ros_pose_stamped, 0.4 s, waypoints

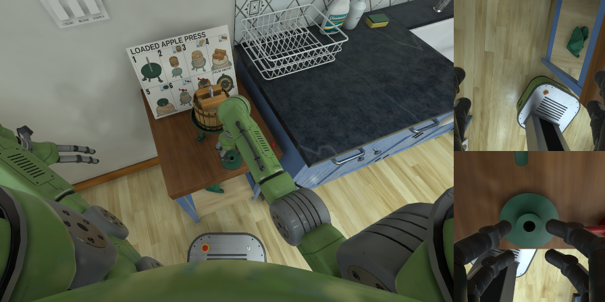R 456 -19 871, 1 0 -100, 39 -92 0, 34, tips 18 -25 147, 18 25 146, -18 25 147, -18 -25 146. L 340 485 991, 15 -4 -99, 48 -87 10, 126, tips 18 74 147, 18 -74 147, -18 -74 147, -18 74 147. Base. Head 0 62. Camera 97 2 1562, 47 0 -88, 0 -100 0
right_pose: {position: {x: 0.4560, y: -0.0191, z: 0.8714}, orientation: {x: 0.980, y: 0.199, z: 0.006, w: 0.000}}
right_gripper: {position: 0.0340}
right_thumb: {thumb_x: 0.0184, thumb_y: -0.0253, thumb_z: 0.1467}
right_index: {index_x: 0.0184, index_y: 0.0247, index_z: 0.1463}
right_middle: {middle_x: -0.0184, middle_y: 0.0249, middle_z: 0.1466}
right_ring: {ring_x: -0.0184, ring_y: -0.0247, ring_z: 0.1462}
left_pose: {position: {x: 0.3402, y: 0.4848, z: 0.9907}, orientation: {x: 0.964, y: 0.253, z: 0.066, w: 0.036}}
left_gripper: {position: 0.1261}
left_thumb: {thumb_x: 0.0184, thumb_y: 0.0740, thumb_z: 0.1466}
left_index: {index_x: 0.0184, index_y: -0.0741, index_z: 0.1465}
left_middle: {middle_x: -0.0184, middle_y: -0.0741, middle_z: 0.1465}
left_ring: {ring_x: -0.0184, ring_y: 0.0741, ring_z: 0.1465}
base: {forward: 0.0000, left: 0.0000, turn_left: 0.000}
head: {pan: 0.000, tilt: 1.083}

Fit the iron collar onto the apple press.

right_pose: {position: {x: 0.4563, y: -0.0199, z: 0.8225}, orientation: {x: 0.980, y: 0.200, z: 0.007, w: 0.000}}
right_gripper: {position: 0.0344}
right_thumb: {thumb_x: 0.0184, thumb_y: -0.0253, thumb_z: 0.1464}
right_index: {index_x: 0.0184, index_y: 0.0252, index_z: 0.1464}
right_middle: {middle_x: -0.0184, middle_y: 0.0252, middle_z: 0.1462}
right_ring: {ring_x: -0.0184, ring_y: -0.0253, ring_z: 0.1463}
left_pose: {position: {x: 0.3403, y: 0.4848, z: 0.9906}, orientation: {x: 0.964, y: 0.253, z: 0.066, w: 0.036}}
